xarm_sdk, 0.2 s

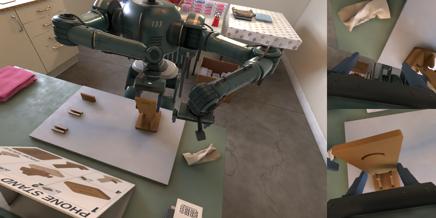R 382 124 948, 41 5 -91, 12 -99 0, 74. L 399 302 949, -35 -4 -94, 12 -99 0, 110. Base. Camera 803 278 1418, -67 -14 -73, -29 95 9
right.set_servo_cartesian([382.2, 123.5, 947.8, -180.0, -24.6, 7.1])
right.set_gripper_position(569)
left.set_servo_cartesian([398.7, 301.7, 949.5, 180.0, 20.4, 6.9])
left.set_gripper_position(850)
base.move(0.0, 0.0, 0.0)

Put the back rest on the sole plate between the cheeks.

right.set_servo_cartesian([380.7, 124.1, 943.6, -180.0, -24.6, 6.7])
right.set_gripper_position(492)
left.set_servo_cartesian([398.7, 301.8, 949.4, 180.0, 20.4, 6.9])
